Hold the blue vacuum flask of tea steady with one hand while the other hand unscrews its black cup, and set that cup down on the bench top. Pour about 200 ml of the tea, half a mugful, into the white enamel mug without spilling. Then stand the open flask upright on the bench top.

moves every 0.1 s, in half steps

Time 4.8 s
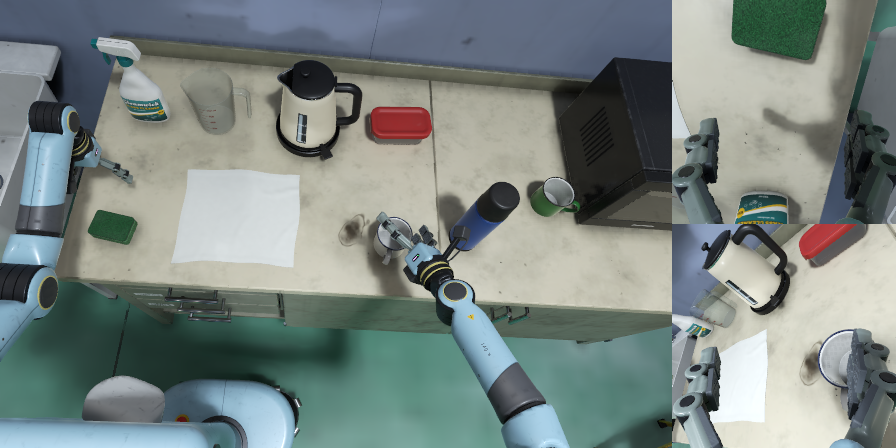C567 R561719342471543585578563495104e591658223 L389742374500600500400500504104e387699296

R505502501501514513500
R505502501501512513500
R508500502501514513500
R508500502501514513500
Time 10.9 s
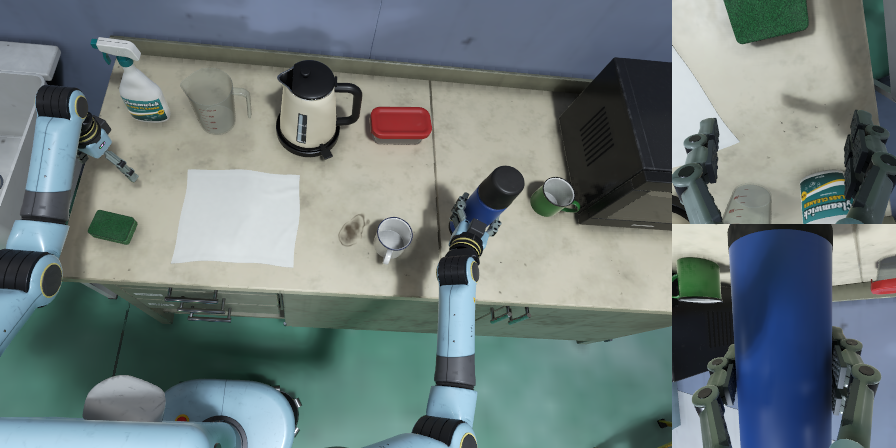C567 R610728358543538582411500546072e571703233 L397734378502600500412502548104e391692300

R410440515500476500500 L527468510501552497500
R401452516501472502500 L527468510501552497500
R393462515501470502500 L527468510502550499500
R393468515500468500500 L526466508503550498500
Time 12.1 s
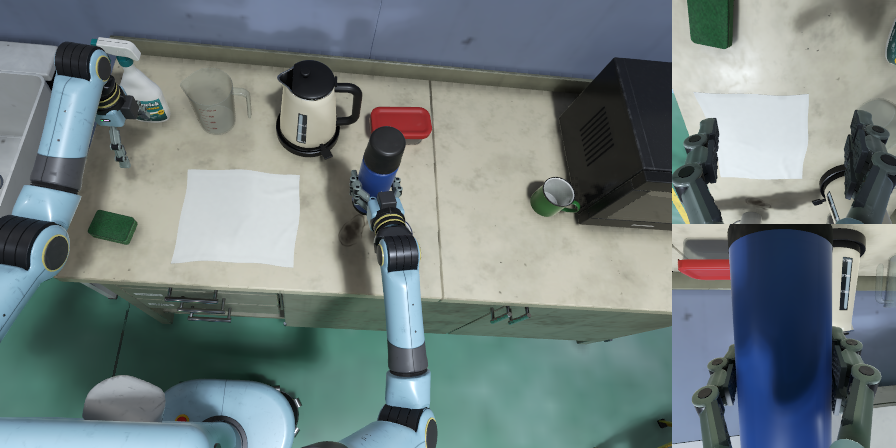C567 R543716368485539591401500483072e556716240 L415713384504600499511500599104e401674307

R390510513501468502500 L524466502503550501500
R390514513501468502500 L525466499502552499500
R392520514501468502500 L525464499502552499500
R394526513501470502500 L524464498503550501500
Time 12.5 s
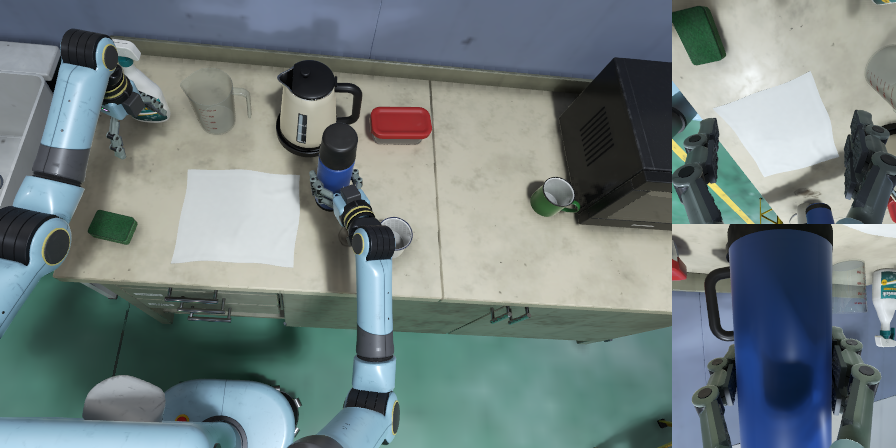C567 R520721372464539585408500461072e541723247 L420706384504600499547499588104e403668308

R394528513501470502500 L526464497503550501500
R393530511501470502500 L526466497503552501500
R393530511500470500500 L523466496501552502500
R393530511500470500500 L523466496501550502500
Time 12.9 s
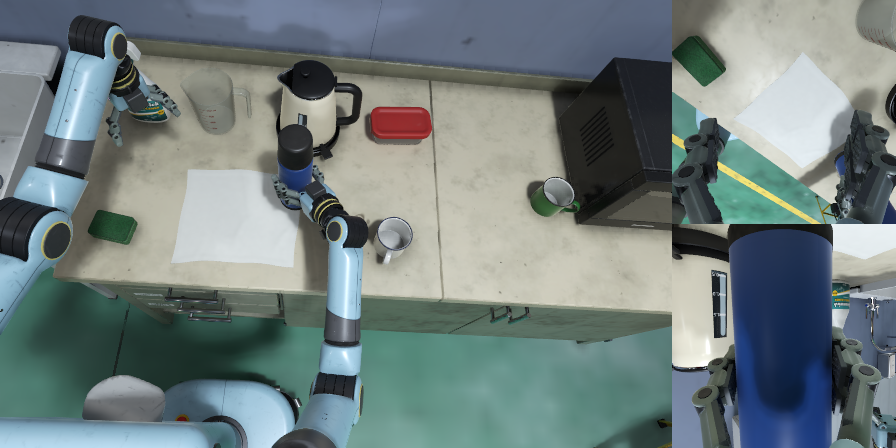C567 R498729375447539575418500442072e525726254 L426699384503600499577498564104e407661309

R393526511501470502500 L524464493503550501500
R393520511501470502500 L524464493503552501500
R391516512500468500500 L523466491501552502500
R390510510500468500500 L521468492501550502500
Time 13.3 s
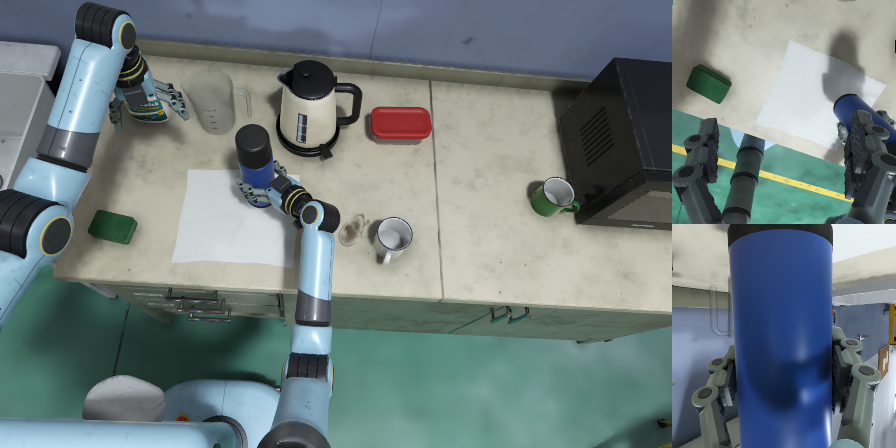C567 R476735378431538562434501425072e511724264 L431692383502600500596499530104e410655309

R389504511499468503500 L519470493501546502500
R389500511499468503500 L517472493501540502500
R389494511500468500500 L514478492501530502500
R392494509500470500500 L509486492500520500500
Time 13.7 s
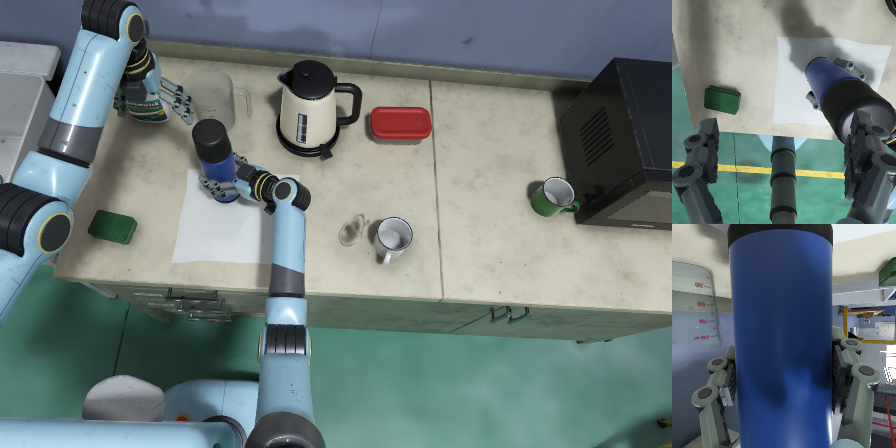C567 R453737381419538544453500412072e500716276 L435687382500600500600500500104e412650308

R402492506500474500500 L504490495500510500500
R417490504500476500500
R438488501500482500500
R460490498501488502500
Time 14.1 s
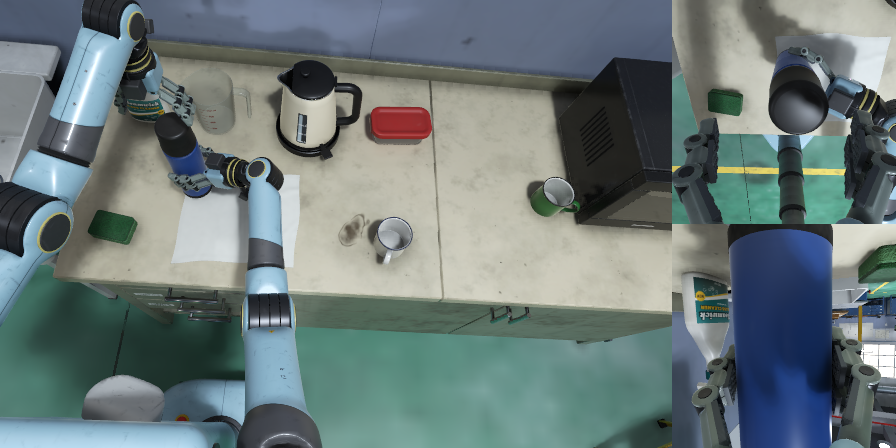C567 R436736382412538529468500405072e493704287 L435685382500600500600500495104e412650308

R477492497
R492492498500498500500
hold
hold
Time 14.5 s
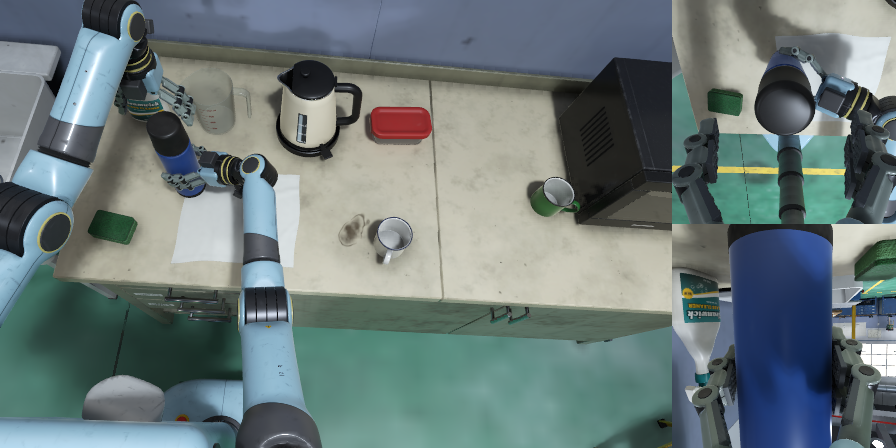C567 R433736382411538527471500404072e492702288 L435686382500600500600500496104e412650308

hold
hold
hold
R501494497 L500498496
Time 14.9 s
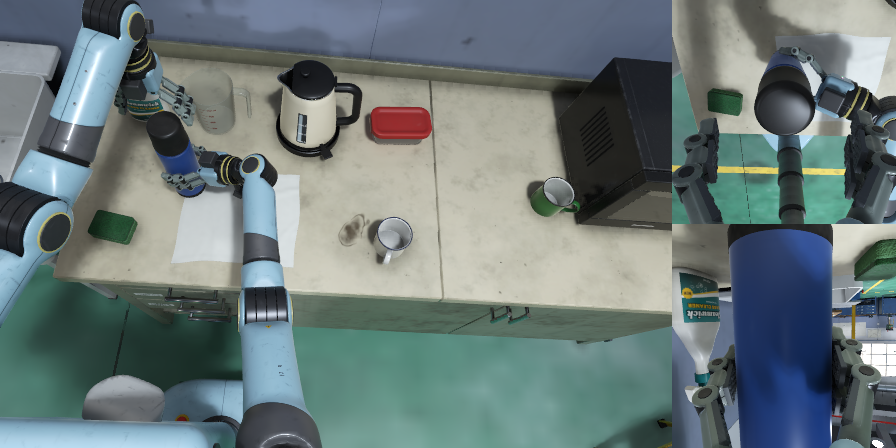C567 R433736382411538527471500404072e492702288 L435686382500600500600500496104e412650308

L500496496
R499494498
R499494498
hold
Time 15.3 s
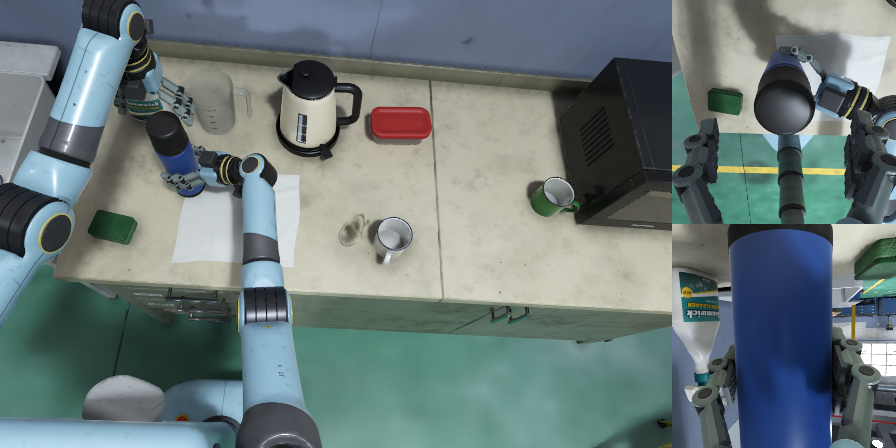C567 R432736382411538527471500404072e492702288 L435685381500600500600500496104e412650308

L501500497
L501508497
L501520497
L501532497
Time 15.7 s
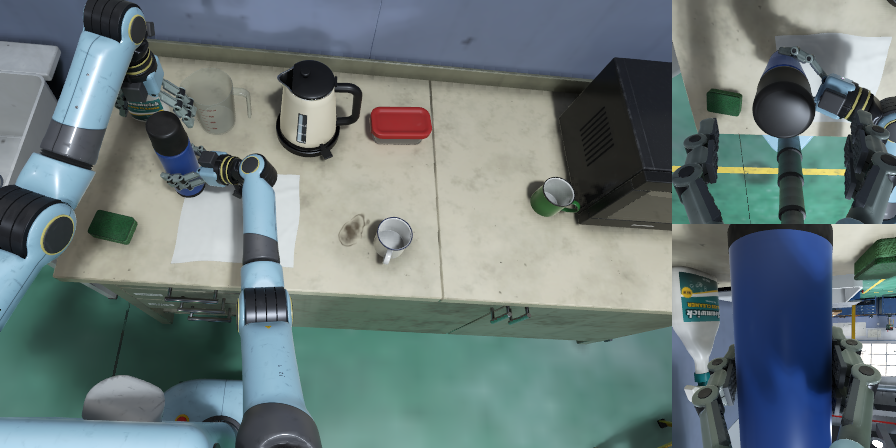C567 R432736382411538527471500404072e492702288 L435687381500600500600500496104e412652308

L501542497498500501500
L502546496
L502544496
L501538497
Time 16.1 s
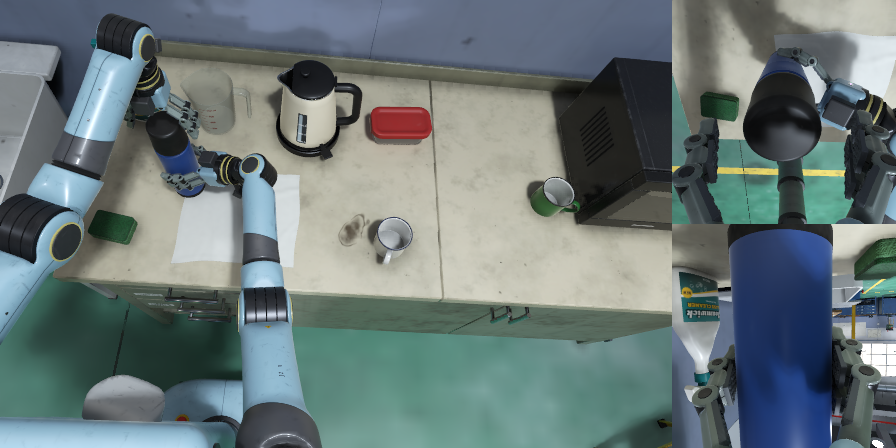C567 R432736382411538527471500404072e492702288 L436697381500600499600500496104e413658307

L498532497
L500522496
L501514497
hold
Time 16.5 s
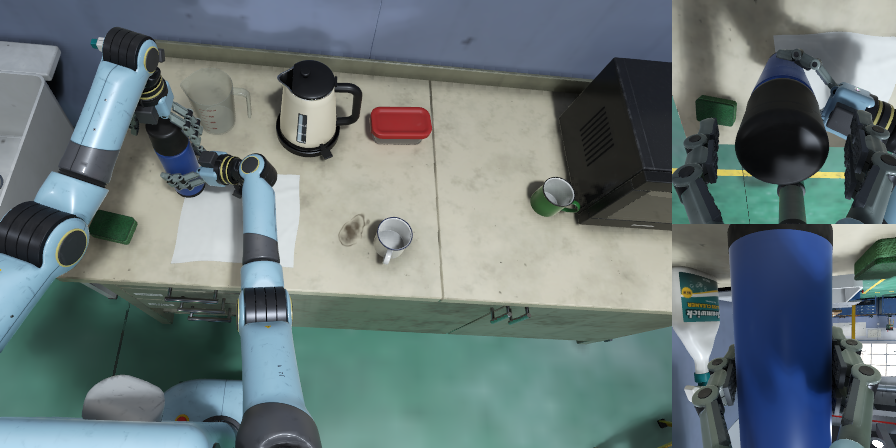C567 R432736382411538527471500404072e492702288 L436703381500600499600500496104e413662307

hold
hold
L499498498500500500460
L499498498500500500460
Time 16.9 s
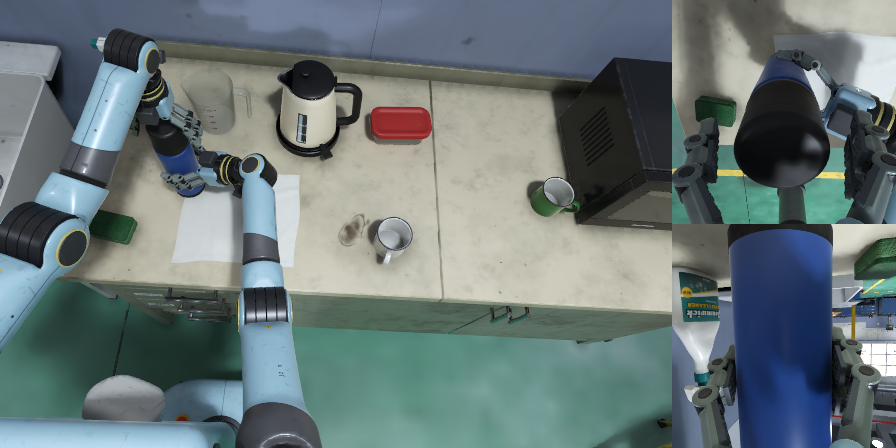C567 R432736382411538527471500404072e492702288 L436703381500600499600500496102e413662307

L501498497500500500460
L501498497500500500460
L501498497500500500460
L501498497500500500490
